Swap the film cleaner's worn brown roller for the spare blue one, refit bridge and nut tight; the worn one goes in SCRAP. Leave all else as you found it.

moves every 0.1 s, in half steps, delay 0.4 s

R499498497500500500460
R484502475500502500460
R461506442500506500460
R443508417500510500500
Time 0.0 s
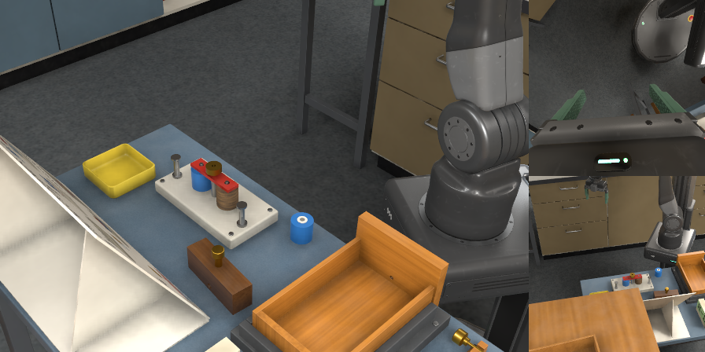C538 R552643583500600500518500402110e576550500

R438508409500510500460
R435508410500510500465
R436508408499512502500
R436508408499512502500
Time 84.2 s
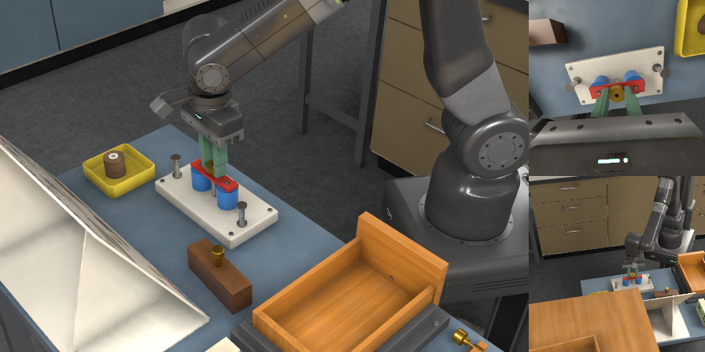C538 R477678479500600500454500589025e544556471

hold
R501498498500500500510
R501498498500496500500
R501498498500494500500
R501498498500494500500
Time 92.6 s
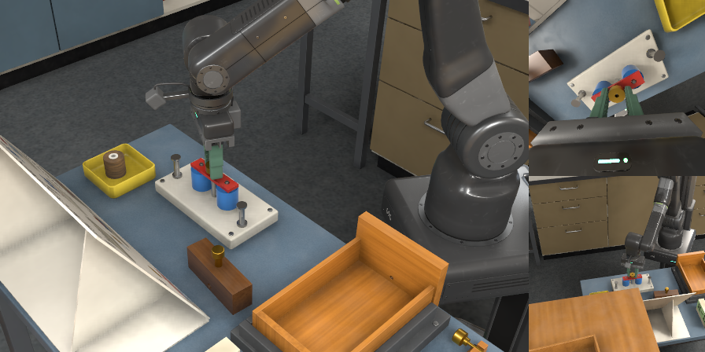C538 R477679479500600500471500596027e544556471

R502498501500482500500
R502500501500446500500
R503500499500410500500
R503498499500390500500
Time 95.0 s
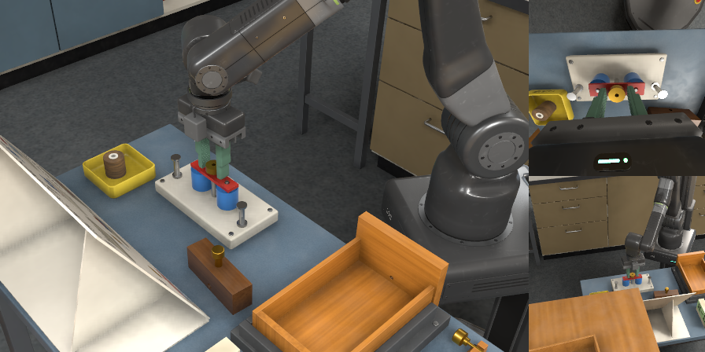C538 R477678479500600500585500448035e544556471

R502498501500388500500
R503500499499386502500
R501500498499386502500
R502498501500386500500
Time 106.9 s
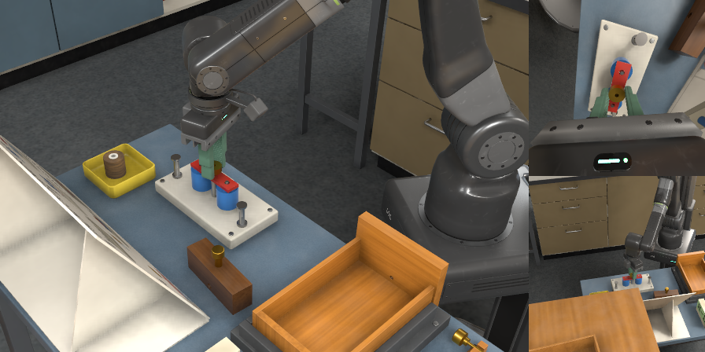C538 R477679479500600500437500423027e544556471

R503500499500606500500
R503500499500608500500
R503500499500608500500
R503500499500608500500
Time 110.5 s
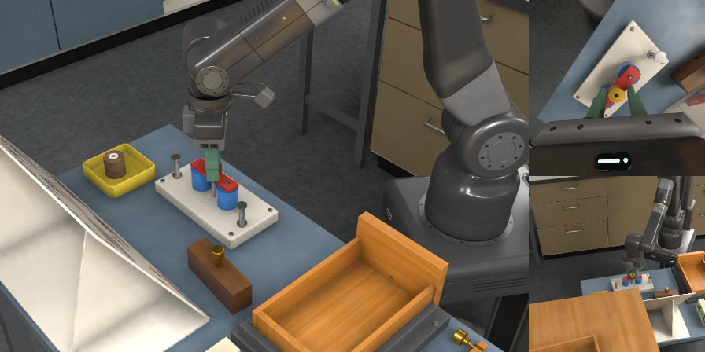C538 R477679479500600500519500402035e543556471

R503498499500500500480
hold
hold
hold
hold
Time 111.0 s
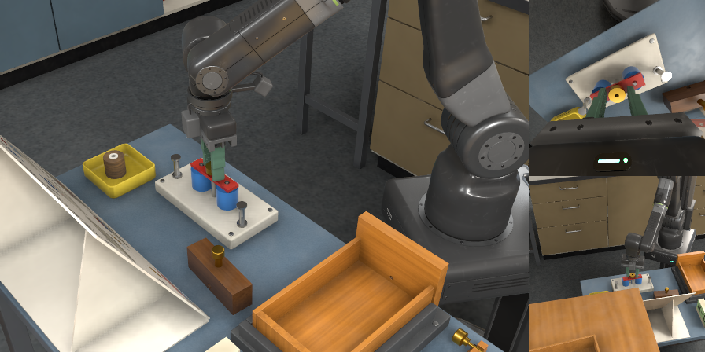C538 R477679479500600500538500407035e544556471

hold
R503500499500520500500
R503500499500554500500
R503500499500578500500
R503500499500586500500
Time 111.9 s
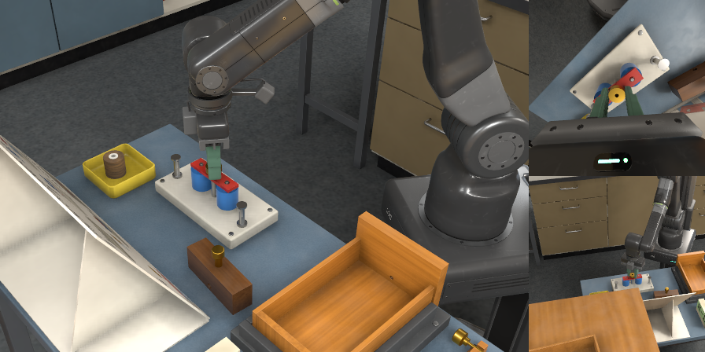C538 R477679479501600500497500400027e544556471

R503500499500588500500
R503500499500588500500
R503500499500586500500
R503500499500586500500
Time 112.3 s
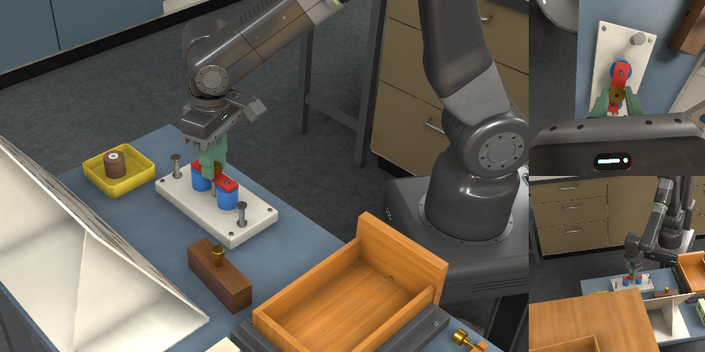C538 R477679479500600500437500422027e544556471

R503500499501588498500
R503500499501588498500
R503500499500588500500
R503500499500588500500
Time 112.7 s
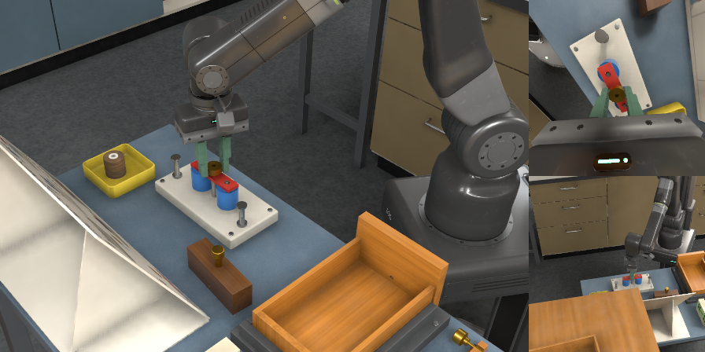C538 R477679479500600499403500475027e544556471

R503500499500576500500
R503500499500554500500
R503498499500482500500
hold
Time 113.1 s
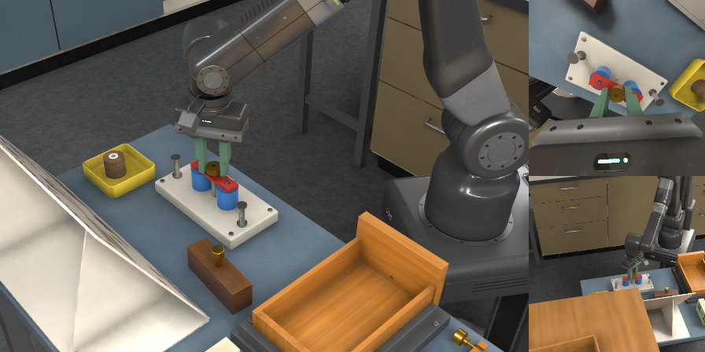C538 R477679479500600500408500538027e544556471

hold
hold
hold
R502498501500498500513
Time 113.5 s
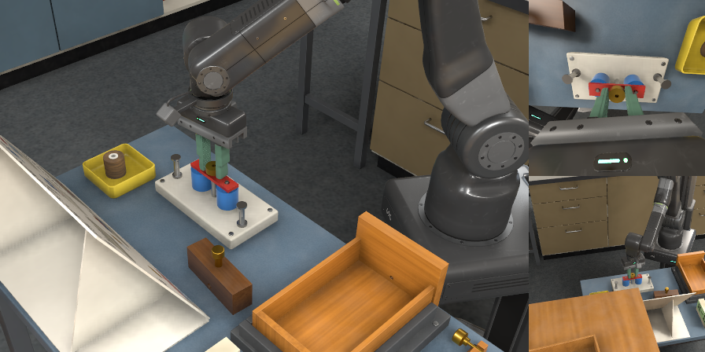C538 R477679479500600500414500551027e544556471

hold
hold
hold
hold
hold
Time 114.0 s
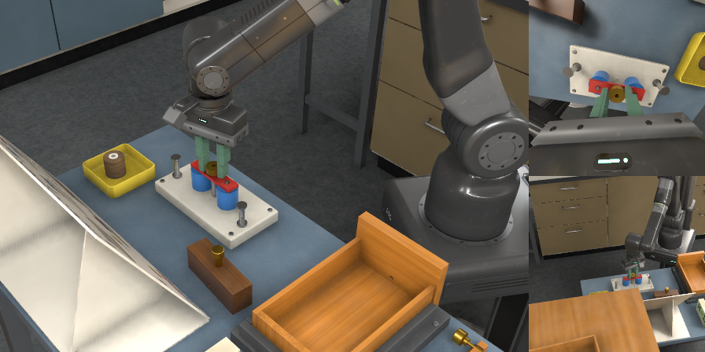C538 R477679479500600500413500550035e544556471

R503470499
R504440497497500501500
R511422497488500509500
R516424495478502515500
R522438494472504519500
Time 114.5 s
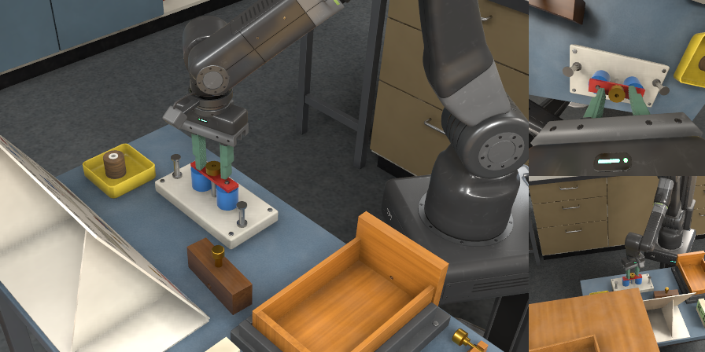C538 R477677479500600500413500550040e545556471

R523454492469504519500
R525462491469504519500
R525466491469506519500
R523466492468506521500
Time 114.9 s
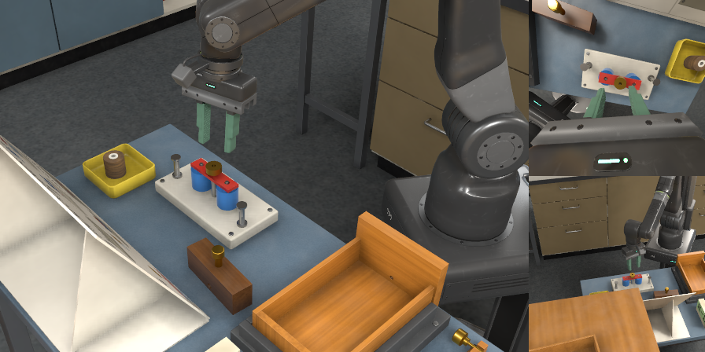C538 R480662478490599486414499551040e561550475

R523464492466504520500
R523464492466504520500
R524464493469504519500
R524464493469504519500
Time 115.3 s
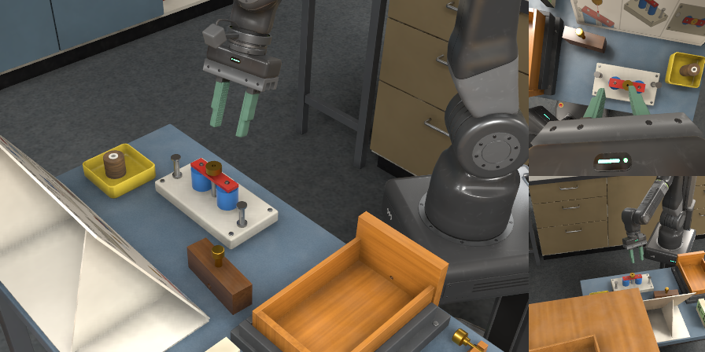C538 R485654476475590465416498555040e574548478

R523466495470504518500
R513480498482502513500
R504492497
hold
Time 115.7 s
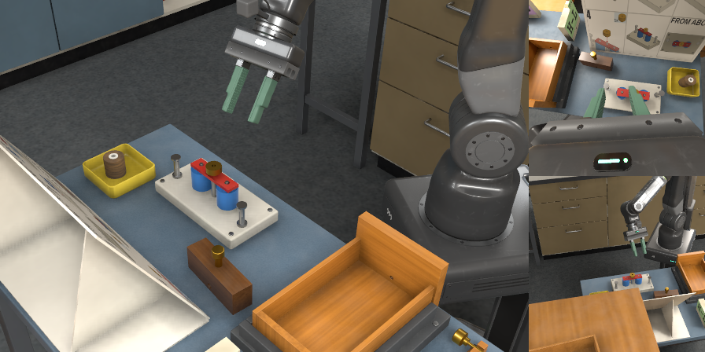C538 R490647475461575446418499558040e583547478

hold
hold
hold
hold
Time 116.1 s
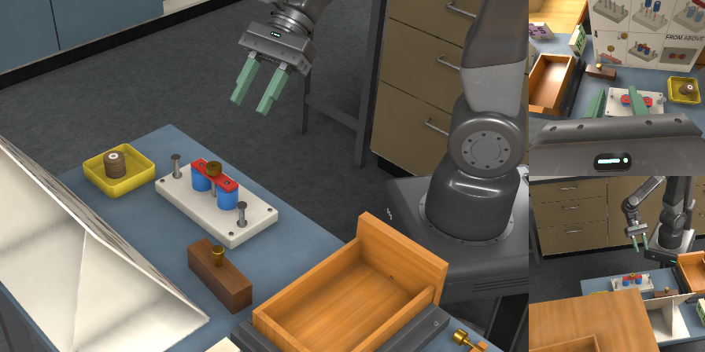C538 R491644474456568441419498558040e585547478

hold
hold
hold
hold
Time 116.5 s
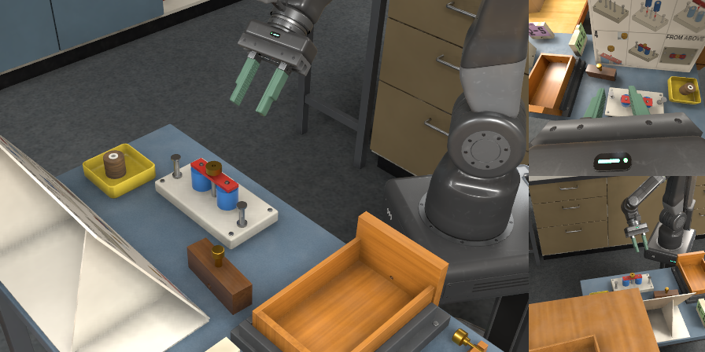C538 R491644474456568441419499558040e585547478

hold
hold
hold
hold
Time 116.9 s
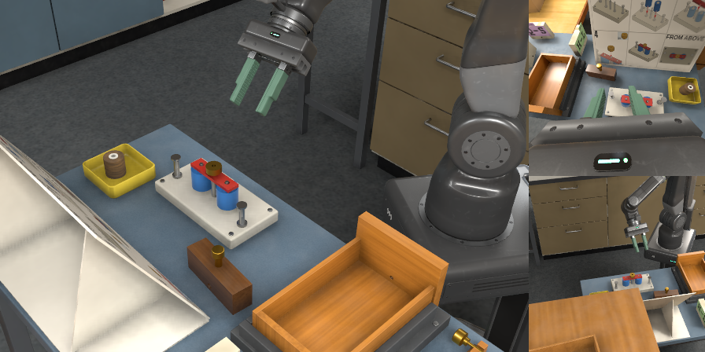C538 R491644474456568441419499558040e585547478

done
